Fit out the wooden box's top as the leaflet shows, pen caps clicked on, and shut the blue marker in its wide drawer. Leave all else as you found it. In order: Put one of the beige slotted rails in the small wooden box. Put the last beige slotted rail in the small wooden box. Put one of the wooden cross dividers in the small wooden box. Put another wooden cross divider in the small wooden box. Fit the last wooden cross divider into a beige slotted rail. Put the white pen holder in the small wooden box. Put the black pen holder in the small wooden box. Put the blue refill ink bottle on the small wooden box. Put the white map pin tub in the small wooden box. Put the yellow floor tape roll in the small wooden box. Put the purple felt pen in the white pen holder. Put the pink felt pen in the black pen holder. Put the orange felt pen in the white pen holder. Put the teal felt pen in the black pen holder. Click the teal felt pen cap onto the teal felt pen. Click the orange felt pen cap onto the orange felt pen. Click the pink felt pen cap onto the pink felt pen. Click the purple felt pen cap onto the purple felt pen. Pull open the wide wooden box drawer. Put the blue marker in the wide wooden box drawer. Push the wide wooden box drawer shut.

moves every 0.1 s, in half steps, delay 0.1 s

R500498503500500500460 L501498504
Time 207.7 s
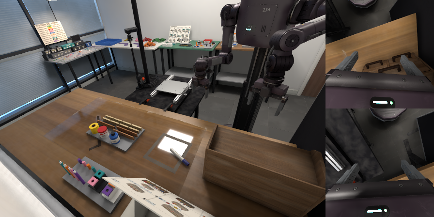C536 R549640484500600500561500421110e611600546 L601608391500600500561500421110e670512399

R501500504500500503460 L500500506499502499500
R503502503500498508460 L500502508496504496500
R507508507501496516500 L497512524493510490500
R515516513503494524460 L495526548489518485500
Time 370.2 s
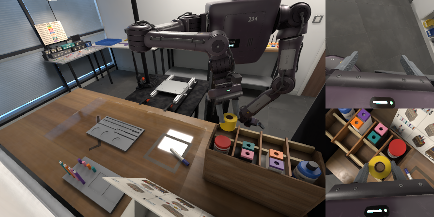C536 R552595363513587452404500473054e473522411 L655709462568572514553464423110e644598428

hold
hold
hold
R499498501
R499500501
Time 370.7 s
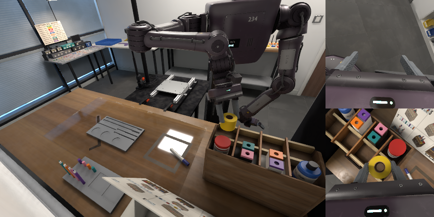C536 R552595363513587452404500474054e472522411 L655709462568572514553464423110e644598428

R500500503
hold
hold
R503508503
R500520503
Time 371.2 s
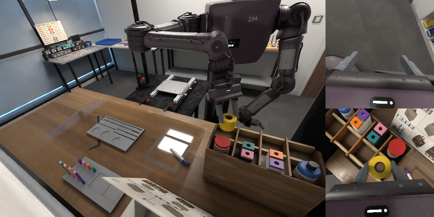C536 R552595363513587452404500474054e472523411 L655709462568572514553464423110e644598428

R500536503
R501548501
R501546501
R503534503
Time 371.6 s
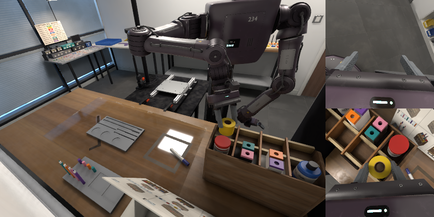C536 R552603362513587452404499474054e472527411 L655709462568572514553464423110e644598428

R501520504
R501512504
hold
hold
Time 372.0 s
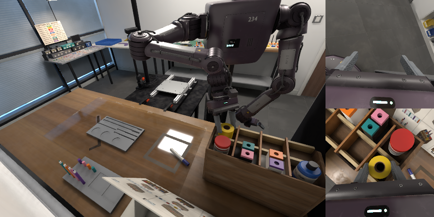C536 R552609363513587452404499474054e472530412 L655709462568572514553464423110e644598428

hold
R501498501500500500510
hold
hold
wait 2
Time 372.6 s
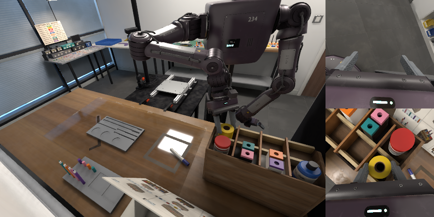C536 R552609362513587452404500474062e472530412 L655709462568572514553464423110e644598428

hold
R500494506
R499484511
R496466520
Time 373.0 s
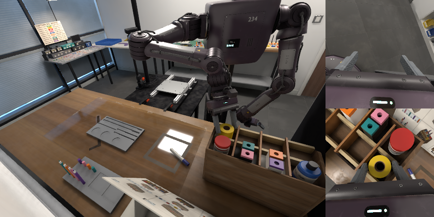C536 R552609363513587452404500474064e472530412 L655709462568572514553464423110e644598428

R493446531
R472448528500502500464
R440468508500506503500
R418494490498508504500e456494564
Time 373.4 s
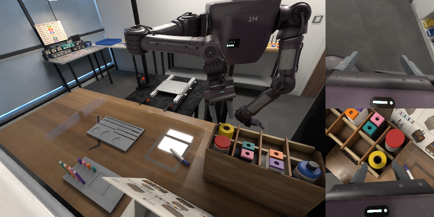C536 R547599368512586451403499475064e468526416 L655709462568572514553464423110e644598428

R408516478498508504500e458504573
R408522478497506506500e461510573
R416514487497506506500
R434504498498506504500
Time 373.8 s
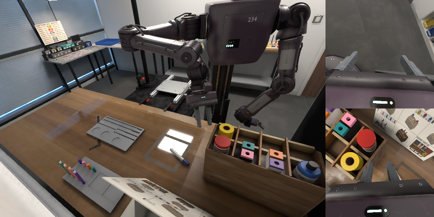C536 R526602363506586450402495480028e459526432 L655709462568572514553464423110e645598428

R460496506497506503500
R481494506
R494496503
hold
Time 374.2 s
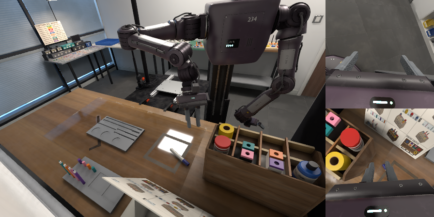C536 R518602364503585448402494483028e456527441 L655709462568572514553464423110e645598428

hold
hold
R503502503 L501504501
R504512504e500512494 L501514501e499514499
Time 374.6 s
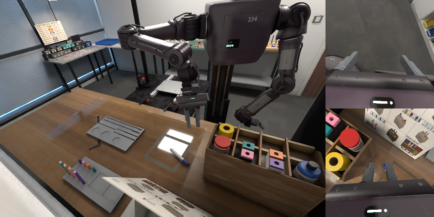C536 R518602363503585448402494483028e456527442 L655709462568572514553464423110e645598428

R503528503e500528494 L501528501e502532496
R501540501e502542496 L501542501e501542499
R503550500e502546496 L501552501e494544505
R503548503e502544496 L501550501e494542505
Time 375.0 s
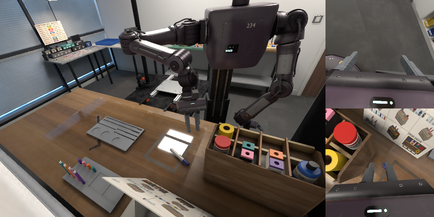C536 R518609363503585448402494483028e456532442 L655717462568572514553464423110e644604428

R503542503e500542497 L501544501e497540503
R503538503500500500500e500540497 L501540501e499540499
R501538501e500540497 L501540501e500540497
R501536501e500542497 L500540500e501540499
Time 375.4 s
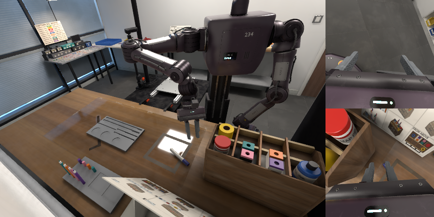C536 R518619364503586448402494483028e456542441 L655727462568572514553464423110e643614429

R501536501e500540497 L501538501e501540499
R503536503e500540497 L501536501e503540497
R503528503e500538497 L501530501e508538490
R503514503e500524497 L501518501e508524490
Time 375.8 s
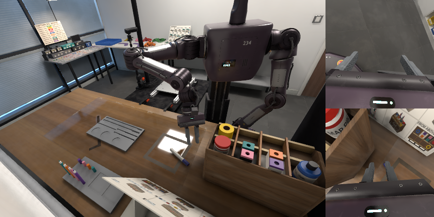C536 R518628364503586448402494483028e456551441 L655735462568572514553464423110e644623429

hold
hold
hold
L501500501
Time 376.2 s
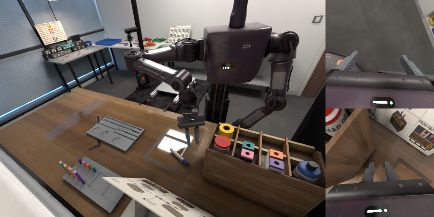C536 R518629364503586448402494483028e456554441 L655736462568572514553464423110e645626428

hold
R497500500499502501500
R487500498499506501500
R468502494497510500500
R441504489496514501500
